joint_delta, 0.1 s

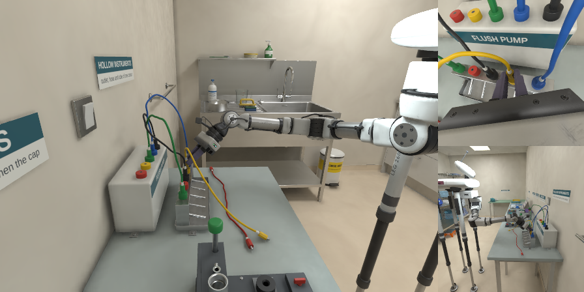R joints 80 76 -82 86 -86 49 -23, 856 -278 961, 72 30 -63, 38 -93 -1, 14. Torso joints 668. Base. Camera 805 550 1325, -7 -94 -35, -100 7 1

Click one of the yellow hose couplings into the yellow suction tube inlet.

R493495488487496502497486 B500500500
